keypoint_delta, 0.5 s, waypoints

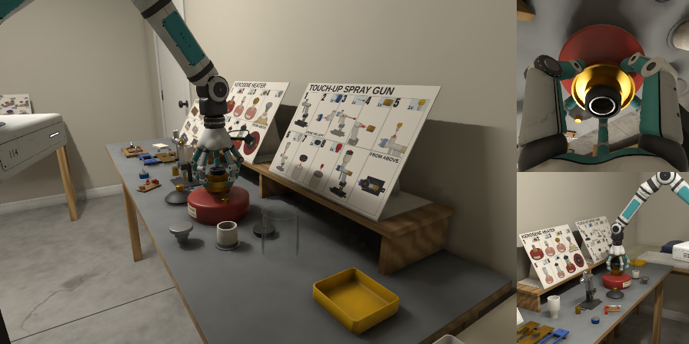R -123 288 873, 0 100 0, -90 0 -44, 90, tips 0 -53 146, 51 -17 146, 32 43 146, -30 43 146, -50 -16 146. Camera 402, 0 30 95, 100 1 0

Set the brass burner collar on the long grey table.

R501420488491500483508501518t500522494i468508491m481473491r518475492l530510491
